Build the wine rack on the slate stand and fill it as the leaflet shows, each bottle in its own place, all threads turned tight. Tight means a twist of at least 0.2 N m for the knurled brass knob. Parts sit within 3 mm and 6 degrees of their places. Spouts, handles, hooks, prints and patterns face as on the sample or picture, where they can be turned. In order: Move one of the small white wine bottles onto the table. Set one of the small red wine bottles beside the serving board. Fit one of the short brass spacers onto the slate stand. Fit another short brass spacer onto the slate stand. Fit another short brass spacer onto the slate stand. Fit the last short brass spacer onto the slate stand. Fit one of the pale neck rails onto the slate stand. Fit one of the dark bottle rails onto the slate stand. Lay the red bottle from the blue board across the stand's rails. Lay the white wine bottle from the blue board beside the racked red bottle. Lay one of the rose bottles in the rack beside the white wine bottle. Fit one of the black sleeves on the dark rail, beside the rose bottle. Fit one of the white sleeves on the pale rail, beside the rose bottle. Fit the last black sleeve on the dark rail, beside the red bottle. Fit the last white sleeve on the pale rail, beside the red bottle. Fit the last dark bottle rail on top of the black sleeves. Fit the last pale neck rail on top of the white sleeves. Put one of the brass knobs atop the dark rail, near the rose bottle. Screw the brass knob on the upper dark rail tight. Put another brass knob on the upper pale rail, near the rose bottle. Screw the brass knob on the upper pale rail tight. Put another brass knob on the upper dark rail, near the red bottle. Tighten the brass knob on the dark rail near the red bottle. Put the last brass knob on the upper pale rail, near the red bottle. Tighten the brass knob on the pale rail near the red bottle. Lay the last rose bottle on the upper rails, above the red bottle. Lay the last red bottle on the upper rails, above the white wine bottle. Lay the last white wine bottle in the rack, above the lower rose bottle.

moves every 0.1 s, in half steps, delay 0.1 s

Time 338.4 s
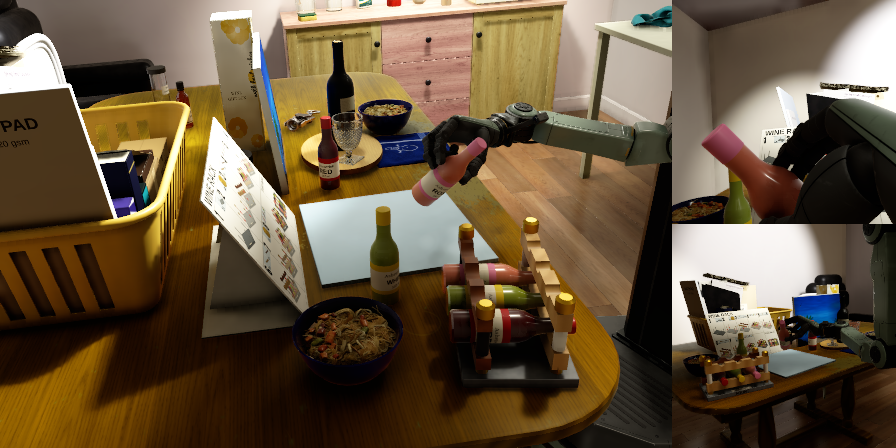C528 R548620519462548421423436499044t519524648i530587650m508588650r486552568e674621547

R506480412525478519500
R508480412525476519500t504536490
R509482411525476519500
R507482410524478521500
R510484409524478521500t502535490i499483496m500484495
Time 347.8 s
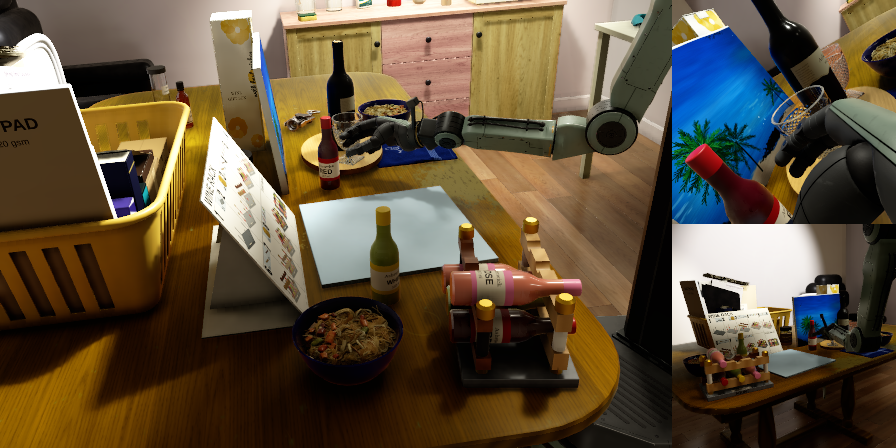C528 R500640613407534490489500599065t519514649i531598650m508598650r487548580e638617559

hold
R486504498
R471508497
R458508496500502500500
R455510494
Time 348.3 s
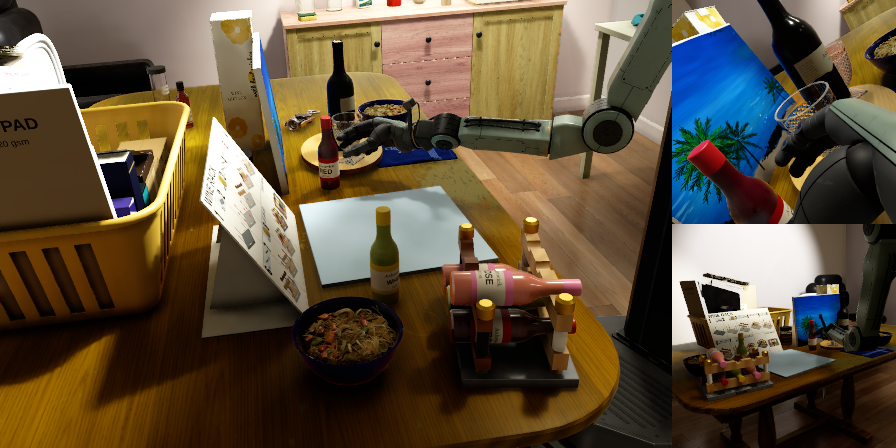C528 R496641613407534490490500599065t519514649i531598650m508598650r487548580e633616560

R461506495m500501499
R471504497
R484502498
hold
Rm499501500
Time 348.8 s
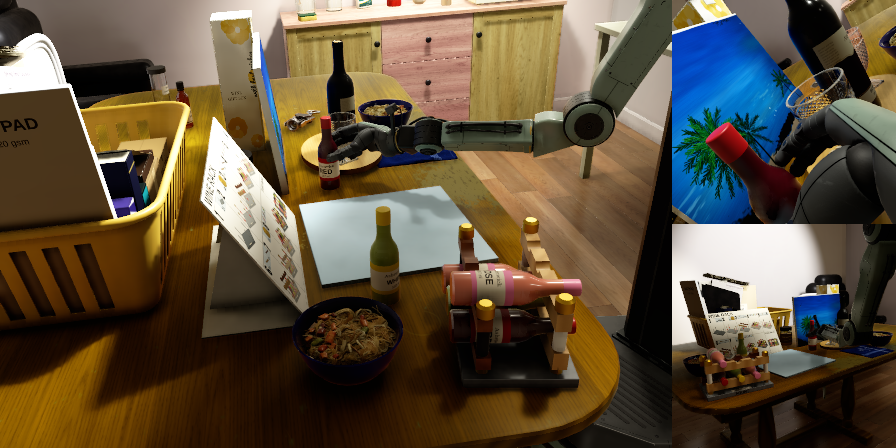C528 R488642612406534491490500600066t519514649i531598650m508599649r487548580e626613561

Rt500502500i500498500m500499500
Rt500506500i500495500m500495500
Rt500509500i500492500m500492500
Rt500510500i500490500m500490500
Rt500510500i500490500m500489500
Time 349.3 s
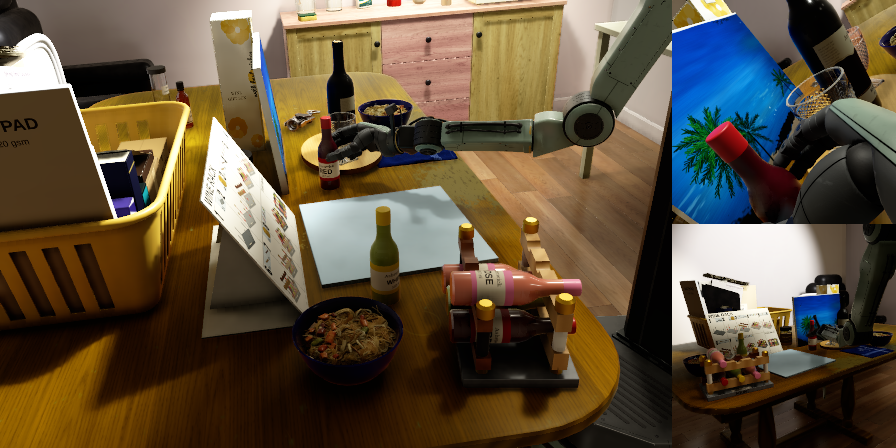C528 R488642612407534491490500600049t520522649i531590650m508591649r487548580e626613562

Rt500498500i500495500m500496500
R500500500t501511498i499495499m500496499r500500499
Rt502526494i499490498m499491497r500500496
Rt503538489i498484496m499485495
Rt503535490r500500496
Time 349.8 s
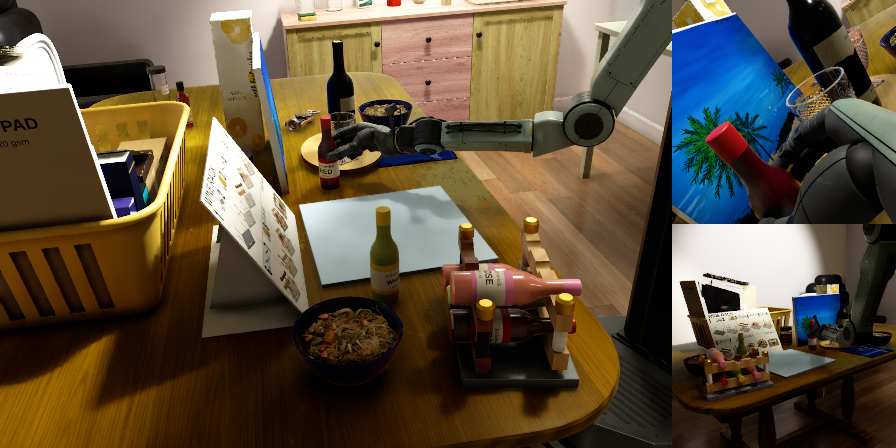C528 R488642612407534491490500600045t520524648i531587650m508588650r487549577e626613562

Rt504537489i498480495m500482494r500500497
Rr500500497
Rr500501497
R500498500
R502484494502498501500r500501497
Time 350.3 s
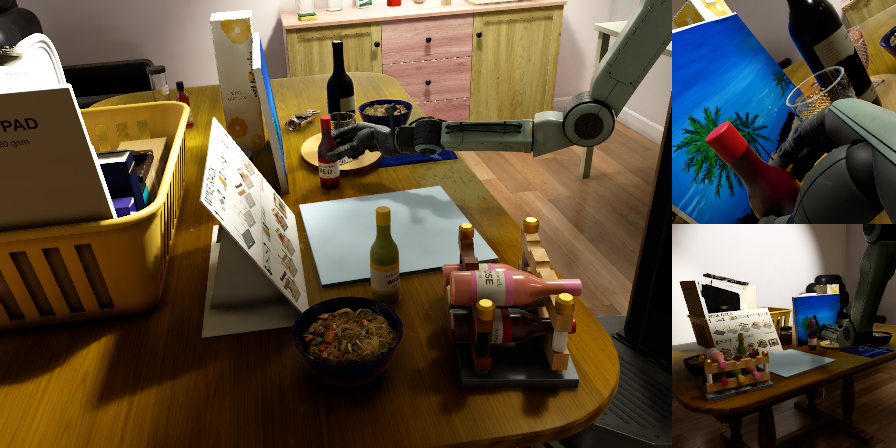C528 R488642612407534491490500600044t520524648i531587650m508588650r486549572e626613562

R509466484504494500500
R519456465511486500500i498481495r500501497
R529458447517478501500
R532464440520476500500
R532472440520476500500
